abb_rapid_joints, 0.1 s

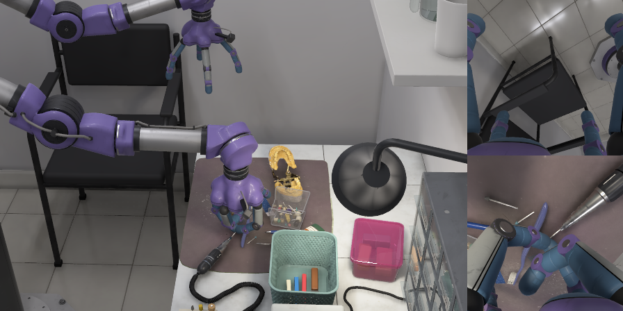R joints 51 10 34 39 -102 -115, 736 -381 14, 1 1 -100, -75 66 0, 0, tips 0 -3 164, -26 0 113, 0 9 165, -146 0 157. L joints 49 0 55 48 -131 138, 736 258 130, 0 0 -100, 0 -100 0, 195, tips 0 110 179, 110 0 179, 0 -110 179, -110 0 179. Camera 533 -1718 1186, 12 81 -57, 99 -16 -2
T_ROB_R: MoveAbsJ [50.7,9.9,33.9,38.6,-102.1,-115.3], vmax, fine, tool0;
T_ROB_R: g_MoveTo 0.0;
T_ROB_R: Set_thumb [0.0,-3.1,163.7];
T_ROB_R: Set_index [-25.7,-0.1,112.8];
T_ROB_R: Set_middle [0.4,8.8,164.5];
T_ROB_R: Set_ring [-146.2,0.0,157.1];
T_ROB_L: MoveAbsJ [48.7,0.0,55.2,47.5,-130.8,137.5], vmax, fine, tool0;
T_ROB_L: g_MoveTo 195.4;
T_ROB_L: Set_thumb [0.0,109.8,178.8];
T_ROB_L: Set_index [109.9,0.0,178.8];
T_ROB_L: Set_middle [0.0,-109.9,178.8];
T_ROB_L: Set_ring [-109.9,0.0,178.8];

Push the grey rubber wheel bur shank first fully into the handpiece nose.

T_ROB_R: MoveAbsJ [50.5,10.1,34.3,38.8,-102.4,-115.3], vmax, fine, tool0;
T_ROB_R: Set_thumb [0.0,0.5,161.0];
T_ROB_R: Set_index [-25.6,-0.1,112.9];
T_ROB_R: Set_middle [0.3,6.6,163.3];
T_ROB_R: Set_ring [-145.9,0.0,156.6];
